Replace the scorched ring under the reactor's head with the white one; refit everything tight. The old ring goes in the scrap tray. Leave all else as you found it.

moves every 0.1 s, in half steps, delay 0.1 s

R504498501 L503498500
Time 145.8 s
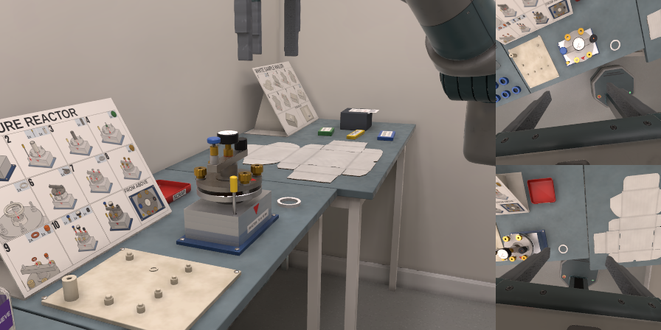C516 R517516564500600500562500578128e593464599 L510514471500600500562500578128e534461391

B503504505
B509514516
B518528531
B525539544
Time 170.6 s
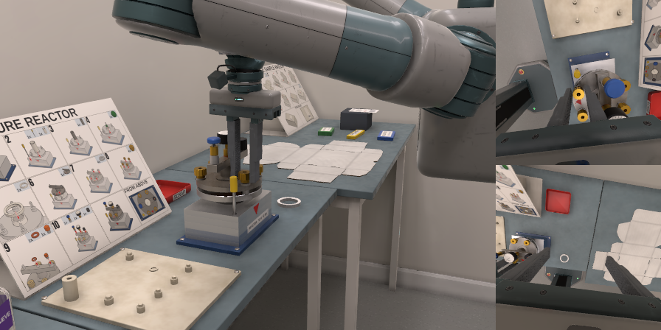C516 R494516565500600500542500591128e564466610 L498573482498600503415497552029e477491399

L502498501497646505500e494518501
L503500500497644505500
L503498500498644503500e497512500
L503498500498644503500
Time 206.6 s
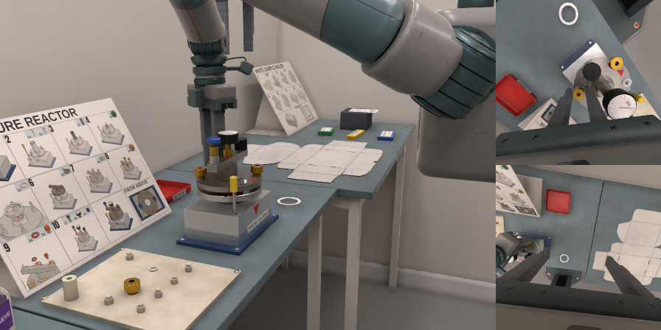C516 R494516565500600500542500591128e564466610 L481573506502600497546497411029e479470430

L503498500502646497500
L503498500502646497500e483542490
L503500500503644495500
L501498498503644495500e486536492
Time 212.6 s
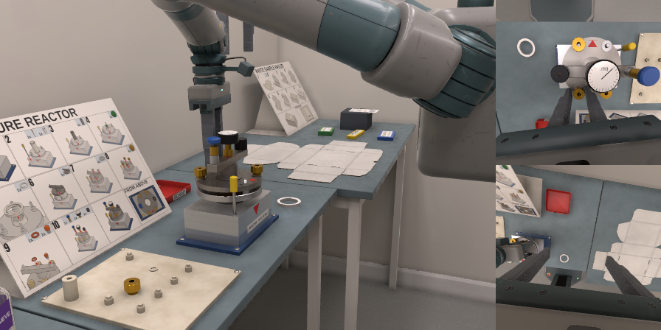C516 R494516565500600500542500591128e564466610 L481572506502600497462498408029e476477427

L501498498502644497500e486536495
L503500500502644497500
L503500500503644495500
L503500500503644495500e491530496
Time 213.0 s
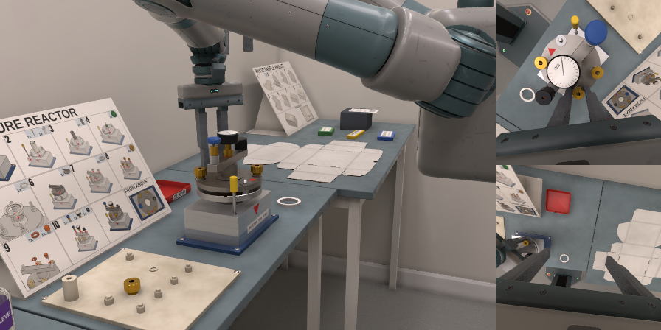C516 R494516565500600500542500591128e564466610 L481572506502600497405501469029e474483426

L503498500503644495500
L501498498502646497500
L503498500502646497500
L503498500502644497500e491532499
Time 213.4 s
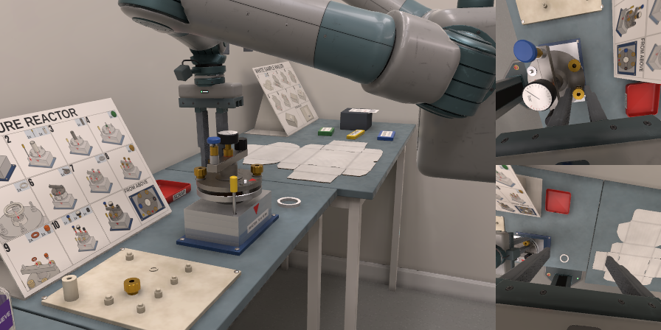C516 R494516565500600500542500591128e564466610 L481572506502600497414503551029e472488424

L502498501503644495500
L500498500503644495500e494524501
L501500498502644497500
L503498500502644497500
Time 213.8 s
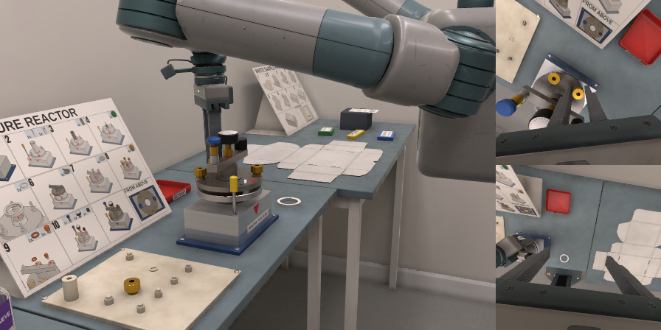C516 R494516565500600500542500591128e564466610 L481573506502600497482503598029e471493424

L503500500502644497500e495522504
L502498501502646497500
L501498498502646497500
L503498500502630497500
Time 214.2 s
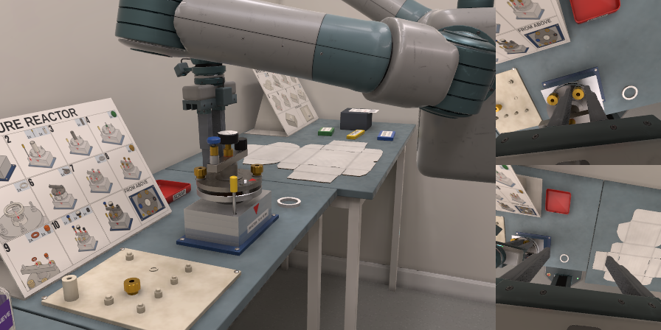C516 R494516565500600500542500591128e564466610 L481573506502600497554501584029e470496423

L503498500501550498500e498510503
L503498500499458502471
L501498498498390503500e504480505
L503498500497364505500
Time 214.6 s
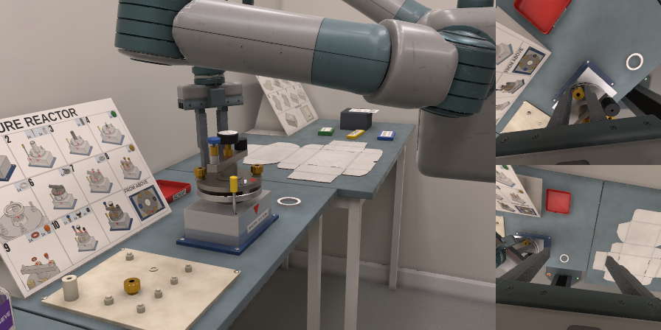C516 R494516565500600500542500591128e564466610 L481573506502600497588499547029e470498423

L503496500497356505500
L503496500497356505500e505476506
L503494500497356505500
L503492500495356504500
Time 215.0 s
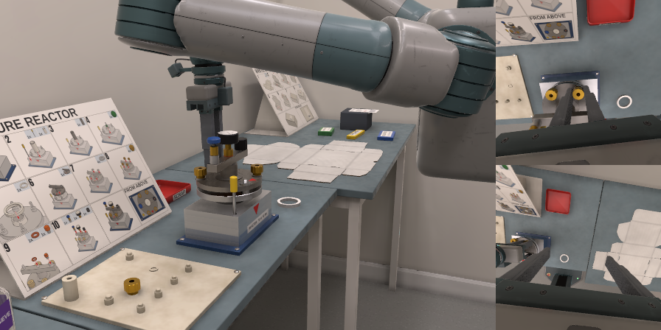C516 R494516565500600500542500591128e564466610 L481573506502600498525501597024e471495423

L503492500495354504500e506472512
L503490500495354504500e507468510
L503490500495356504500e508468513
L503488500495356504500e507472510
